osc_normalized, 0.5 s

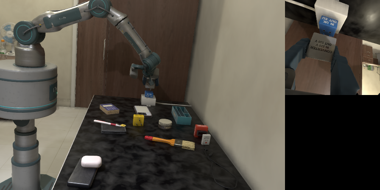R 685 101 954, -1 77 -64, -100 1 2, 62. Base. Camera 540 -1467 1309, 8 96 -27, 99 -6 10

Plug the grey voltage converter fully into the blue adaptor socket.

[0.008, 0.008, -0.026, -0.009, -0.007, 0.001, -0.17, 0.000, 0.000, 0.000]
